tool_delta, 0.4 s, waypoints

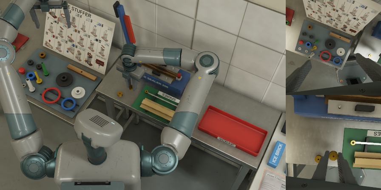R -79 1556 1034, 0 100 1, 83 0 -55, 24. L -417 1255 1167, 0 100 0, 100 0 0, 128. Base. Camera 2447, -1 85 53, 100 2 0

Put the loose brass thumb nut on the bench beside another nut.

R465502546500499552492 L500500500500500500500 B500500500
